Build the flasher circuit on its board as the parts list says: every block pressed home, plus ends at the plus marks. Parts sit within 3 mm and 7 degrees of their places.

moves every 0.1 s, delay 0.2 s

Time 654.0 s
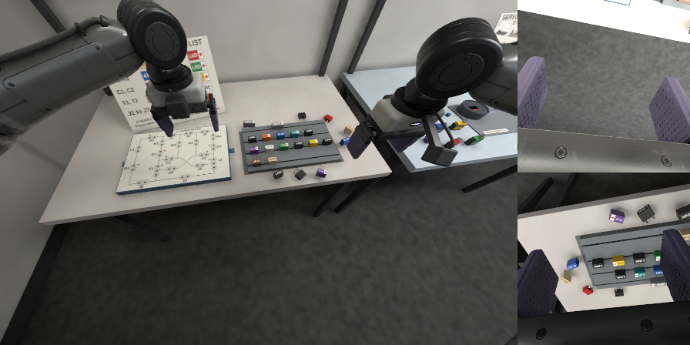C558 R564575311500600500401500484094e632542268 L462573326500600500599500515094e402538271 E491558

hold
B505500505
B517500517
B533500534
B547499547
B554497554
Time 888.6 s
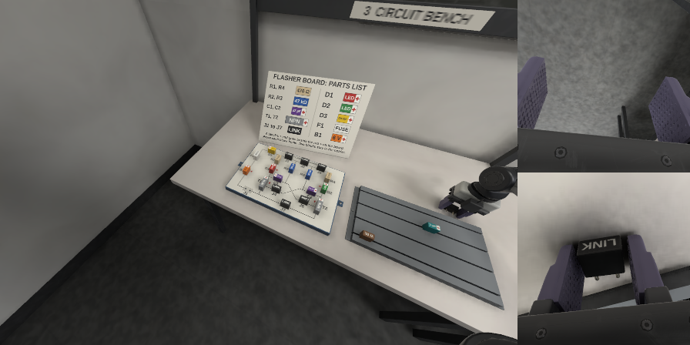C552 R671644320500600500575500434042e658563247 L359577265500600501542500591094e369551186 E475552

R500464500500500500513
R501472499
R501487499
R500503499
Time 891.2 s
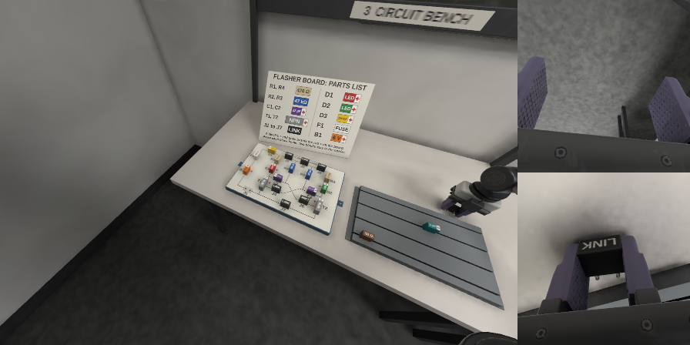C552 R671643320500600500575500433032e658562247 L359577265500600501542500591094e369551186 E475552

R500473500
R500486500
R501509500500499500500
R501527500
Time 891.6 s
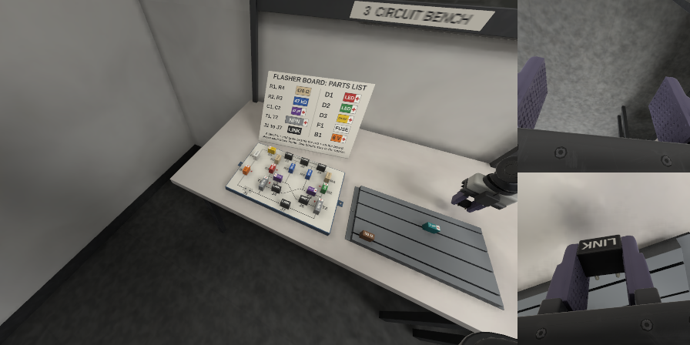C552 R671632320500600500575500433032e658559243 L359577265500600501542499591094e369551186 E475552

R500528500
R499518500
R500508501
hold
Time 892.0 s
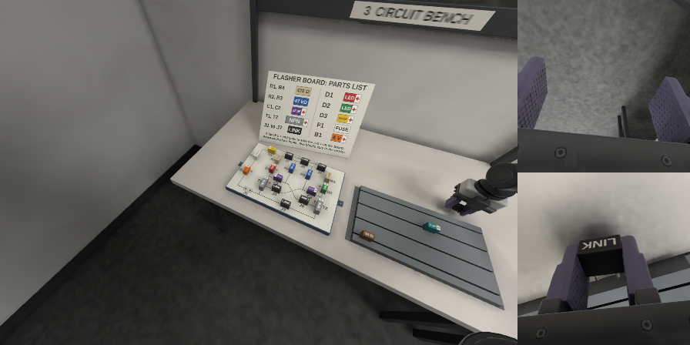C552 R671641320500600500575500434032e658561246 L359577265500600501542500591094e369551186 E475552

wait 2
R500501500
R500503500499500500500
R500505500
R500505500
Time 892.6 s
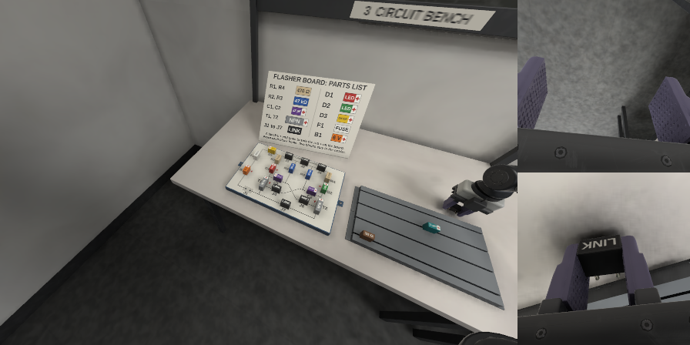C552 R671642320500600500575500434032e658562247 L359577265500600501542500591094e369551186 E475552

R500504500
hold
hold
hold
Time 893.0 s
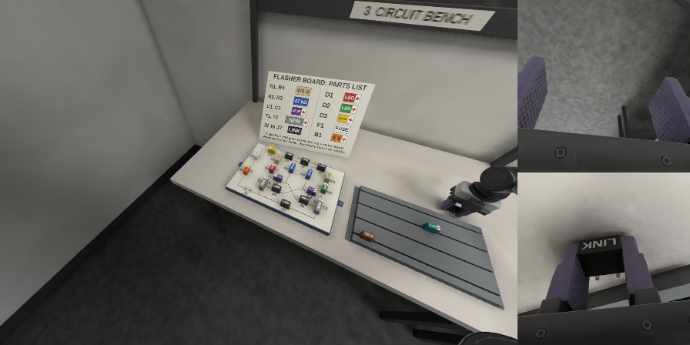C552 R672644320500600500575500434032e658562248 L359577265500600501542500591094e369551186 E475552

R499500500500500500510
hold
R500500500
hold
hold
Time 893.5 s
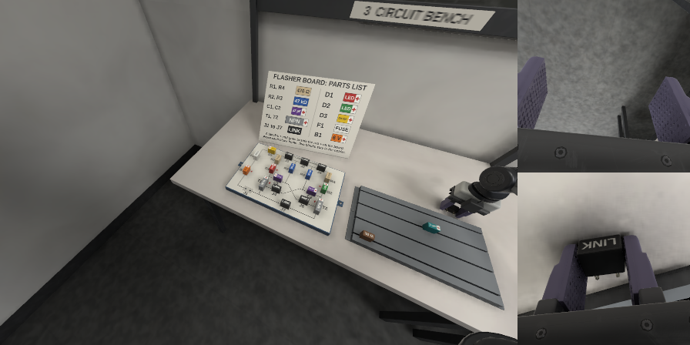C552 R671644320500600500575500434042e658562248 L359577265500600501542500591094e369551186 E475552

hold
R500497500
R500491500e501501495
R500480500
R500467500
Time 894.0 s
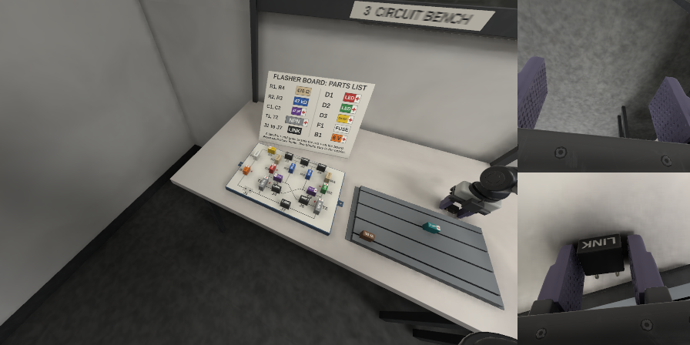C552 R671643320500600500575500434042e658562248 L359577265500600501542500591094e369551186 E475552

R501466500500500500513
R500478500
R500495500500500500500
R500507499
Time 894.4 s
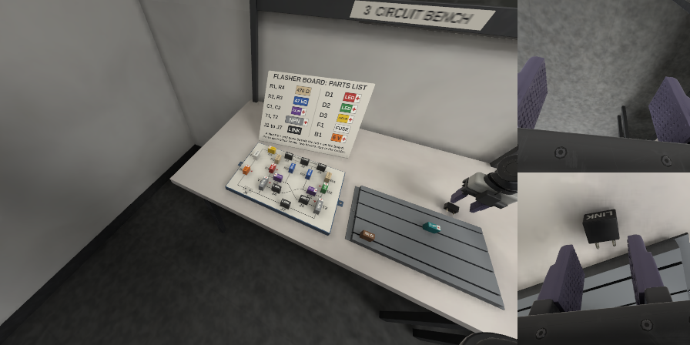C552 R672631320500600500575500434042e658560244 L359577265500600501542499591094e369551187 E475552

R500510499
R500506500
hold
hold
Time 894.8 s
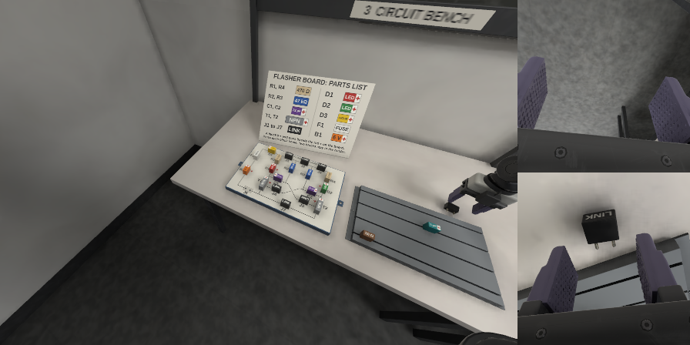C552 R671633320500600500575500434055e658560243 L359577265500600501542500591094e369551187 E475552

hold
R499506500500500500492
R499512500
R500518500
R500521500
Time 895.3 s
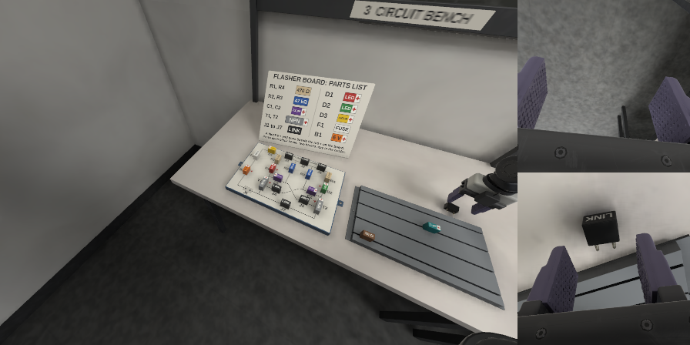C552 R671635320500600500575500434055e658560244 L359577265500600501542500591094e369551187 E475552

R500520500
R500515500
R500508500
R500503500500501500460
